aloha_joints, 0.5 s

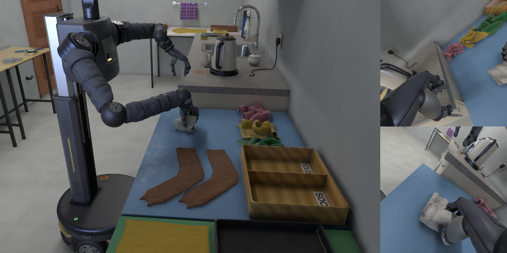R joints 45 34 -59 94 80 -60 -41, 495 -53 35, 1 8 -100, 11 99 8, 16, tips 15 36 121, 21 65 124, 4 68 124, -13 67 121, -28 69 109. L joints 79 65 -80 143 51 -92 86, 415 223 206, 0 1 -100, -98 -18 0, 40, tips 15 -19 125, 21 -74 125, 4 -74 126, -12 -75 122, -27 -77 109. Torso joints 687. Base. Camera 697 -1381 670, -12 89 -43, 99 15 2
[1.377, 1.136, -1.389, 2.503, 0.882, -1.609, 1.498, 0.42, 0.015, -0.019, 0.125, 0.021, -0.074, 0.125, 0.004, -0.074, 0.126, -0.012, -0.075, 0.122, -0.027, -0.077, 0.109, 0.790, 0.591, -1.037, 1.632, 1.400, -1.051, -0.720, 0.16, 0.015, 0.036, 0.121, 0.021, 0.065, 0.124, 0.004, 0.068, 0.124, -0.013, 0.067, 0.121, -0.028, 0.069, 0.109, 0.687, 0.000, 0.000, 0.000]

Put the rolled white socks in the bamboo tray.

[1.376, 1.137, -1.389, 2.503, 0.882, -1.608, 1.498, 0.42, 0.015, -0.019, 0.125, 0.021, -0.075, 0.125, 0.004, -0.075, 0.126, -0.013, -0.075, 0.122, -0.027, -0.077, 0.109, 0.799, 0.582, -1.042, 1.628, 1.393, -1.059, -0.715, 0.00, 0.017, 0.045, 0.120, 0.021, 0.057, 0.123, 0.004, 0.062, 0.123, -0.013, 0.061, 0.121, -0.028, 0.064, 0.109, 0.687, 0.000, 0.000, 0.000]
